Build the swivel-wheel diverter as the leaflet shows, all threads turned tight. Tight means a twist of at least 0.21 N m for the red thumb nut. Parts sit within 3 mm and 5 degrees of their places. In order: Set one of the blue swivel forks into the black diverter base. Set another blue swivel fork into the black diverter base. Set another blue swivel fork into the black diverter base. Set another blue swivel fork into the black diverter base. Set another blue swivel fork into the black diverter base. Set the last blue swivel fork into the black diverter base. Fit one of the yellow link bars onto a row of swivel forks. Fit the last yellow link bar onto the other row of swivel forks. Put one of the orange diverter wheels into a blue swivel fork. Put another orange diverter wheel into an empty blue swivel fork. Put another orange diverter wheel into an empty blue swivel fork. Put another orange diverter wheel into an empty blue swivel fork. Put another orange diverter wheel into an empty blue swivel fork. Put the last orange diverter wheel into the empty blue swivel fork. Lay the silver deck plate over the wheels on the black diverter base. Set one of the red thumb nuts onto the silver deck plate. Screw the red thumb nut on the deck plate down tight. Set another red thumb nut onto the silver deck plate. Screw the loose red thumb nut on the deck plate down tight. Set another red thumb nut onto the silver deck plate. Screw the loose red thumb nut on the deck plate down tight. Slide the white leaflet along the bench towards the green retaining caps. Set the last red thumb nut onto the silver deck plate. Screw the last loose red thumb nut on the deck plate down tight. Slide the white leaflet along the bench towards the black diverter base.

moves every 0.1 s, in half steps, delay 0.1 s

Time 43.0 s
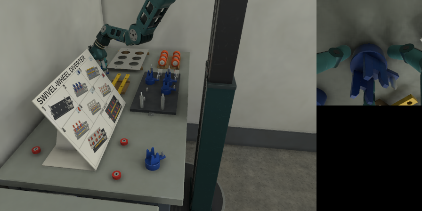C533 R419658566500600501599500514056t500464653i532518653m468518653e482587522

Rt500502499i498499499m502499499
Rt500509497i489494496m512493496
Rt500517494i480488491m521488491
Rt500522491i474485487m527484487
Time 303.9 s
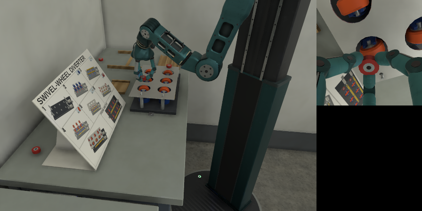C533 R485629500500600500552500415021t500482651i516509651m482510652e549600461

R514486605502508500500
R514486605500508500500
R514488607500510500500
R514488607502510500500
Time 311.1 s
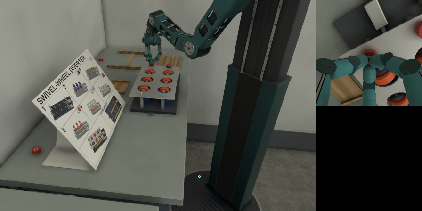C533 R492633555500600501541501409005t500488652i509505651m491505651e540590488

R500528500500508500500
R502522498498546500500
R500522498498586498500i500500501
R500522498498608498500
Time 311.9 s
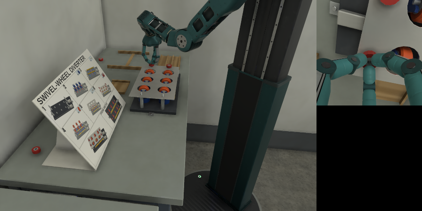C533 R493635555499600500453500412008t500487652i511506651m490506651e530583493

R498518502500606498500
R498506502500570498500i501501502
R501494504500522498500i501501503m497502503
R499492504500462500500
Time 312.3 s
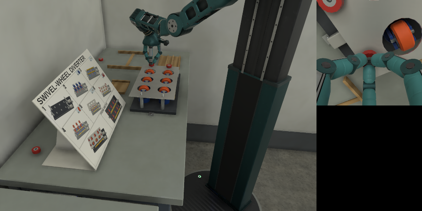C533 R492635555499600500408499462007t500487652i510506652m491505652e522571501

R500494500500414500500m499501500
R503496495500392500500i500500499m501500499
R503498495502388500500i499500498
R502500498502388500500m501500499
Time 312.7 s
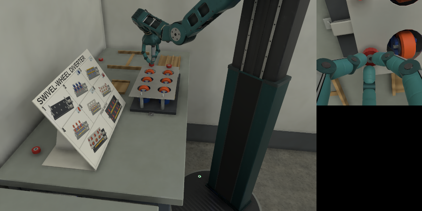C533 R492634555499600499436499423010t500487652i512507654m488507653e528580495

R500502500502388500500
R502502502500390500500
R502502502500396500500
R502514502502434500500
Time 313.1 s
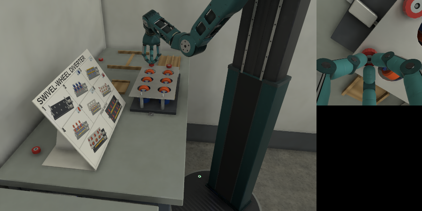C533 R492634555500600500512500401009t500487652i511506652m489506652e537589489

R502526500502482500500
R502522498500540500500
R502522498498586500500
R500522500496608499500
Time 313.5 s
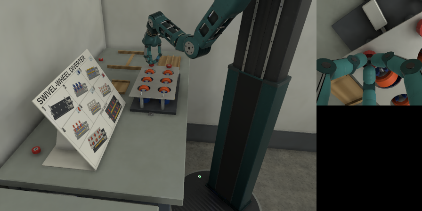C533 R492635555499600501529501404007t500487652i510506651m490506651e539589488

R498520500498614498500i502501502m499501502
R498520500500616498500t500501500i501501501m499500501
R498520500500616498500t500506498i495497498m505497498
R498520502498616498500t500510495i489493494m511494494
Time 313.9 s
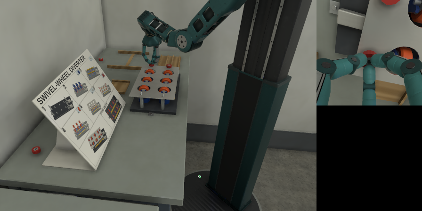C533 R493635555498600500453500412007t500487652i510506651m490506651e530583493

R498516502497608496500t500511494i487493493m512493493
R500502498499570496500t500508496i490494495m508495495
R500490498500522498500i492495496m506497496
R497486496500462500500t500506497i493496496m505497496
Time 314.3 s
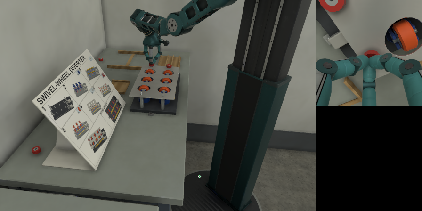C533 R493635555499600500408500462000t500491650i507504649m495503649e522571501

R497490496500416500500t500497502i504502503m494503503
R503496495502394500500
R504498497502388500500
R504500501502388500500i502501501
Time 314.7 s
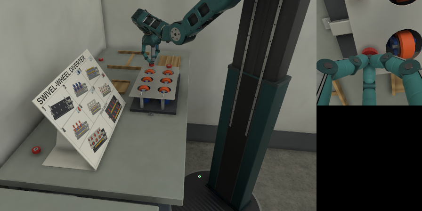C533 R492634555499600500436499423005t500489652i509505652m491505651e528580495

R502502502502388498500
R502502502500388500500
R502502500500396500500
R502512502502434500500
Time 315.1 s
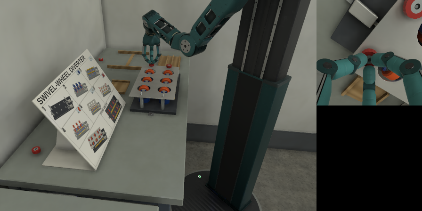C533 R492634555500600500512500401008t500488653i511506653m489506652e537589489

R502526500502482500500
R500522498500540500500
R500522498498586500500
R498522500496610499500
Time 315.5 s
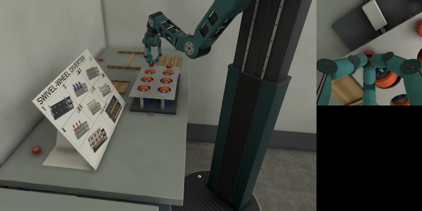C533 R493635555499600501530501405007t500488653i510506651m489506651e539590488

R498522500498616498500i502501502m499500502
R498520500498616498500t500499500i502501502
R496520501500616498500i502501502
R496520503500616498500i503502503m498501503
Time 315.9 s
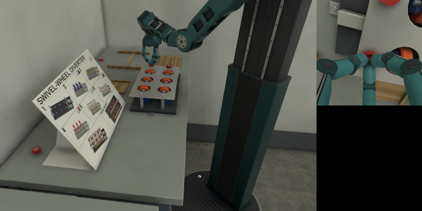C533 R493635555499600500453499412006t500488652i510506651m490506651e530583493

R498518502500606498500t500499500m497502503
R500506502500568498500t500499500m496503503
R500494502499522496500m495503503
R500492502500462498500i504502503m494503503
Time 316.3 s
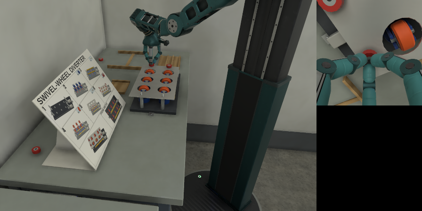C533 R492635555499600500408499461006t500487652i510506652m492505652e522571501

R500494500500416500500m496502501
R504496497502394500500t500501500i499500499m500500499
R505498495502390500500m502499498
R504500497502388500500
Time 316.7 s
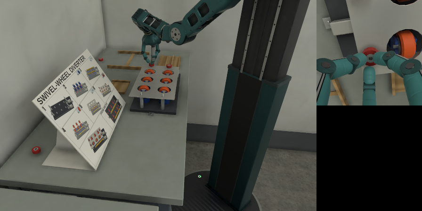C533 R492634555499600499436499423012t500487652i513507654m487508654e528580495

R500500502502388500500
R501502504502388500500
R502504502502396500500
R502514500502434500500
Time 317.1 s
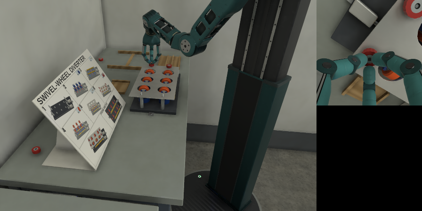C533 R492634555500600500512500401009t500488652i512507653m488507652e537589489

R502524500500482500500
R502524498498540500500
R500524498498586498500
R498522498498610498500i501500501
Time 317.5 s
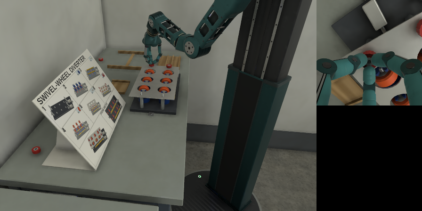C533 R493635555499600501530501404008t500488652i510506652m489507652e539589489

R498522500498614498500m501500501
R498522500498616498500
R498522500500616498500
R498522502500616498500i500500502m500500502
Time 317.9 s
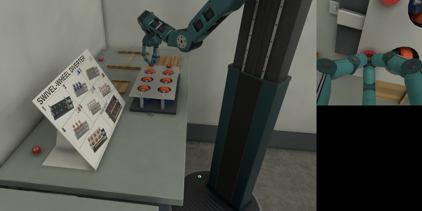C533 R493635555498600500453499412008t500488652i511506651m489506652e530583493

R498522502500608498500
R501520504499570496500m499501502
R503520504499528496500
Ri502501502m497502502
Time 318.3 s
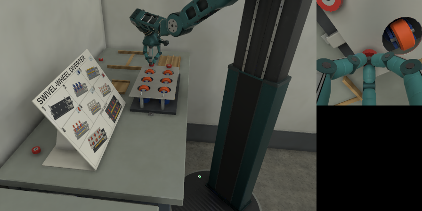C533 R492635555499600501408499462007t500487653i510506652m491505652e522571501

Ri502501503
R502518502m496502503
R502506502
R502496502500494498500m495503503
